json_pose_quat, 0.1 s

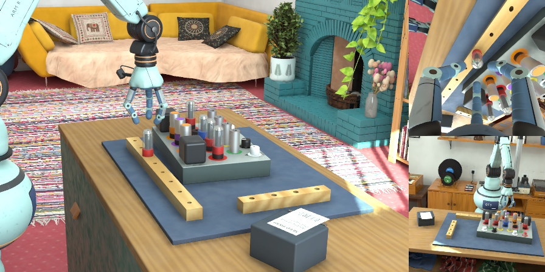R 433 110 154, 1 0 -100, 100 9 1, 47, tips 0 -31 147, 27 16 146, -27 16 147. Base. Camera -72 -1504 646, 37 88 -31, 92 -38 1
{"arm": {"position": [0.433, 0.110, 0.154], "rotation": [0.006, 0.676, 0.737, 0.004], "gripper": 0.047, "thumb": [0.000, -0.031, 0.147], "index": [0.027, 0.016, 0.146], "middle": [-0.027, 0.016, 0.147]}, "base": [0.000, 0.000, 0.000]}

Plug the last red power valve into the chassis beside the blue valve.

{"arm": {"position": [0.431, 0.110, 0.147], "rotation": [0.004, 0.676, 0.737, 0.002], "thumb": [0.000, -0.032, 0.146], "middle": [-0.028, 0.016, 0.147]}}
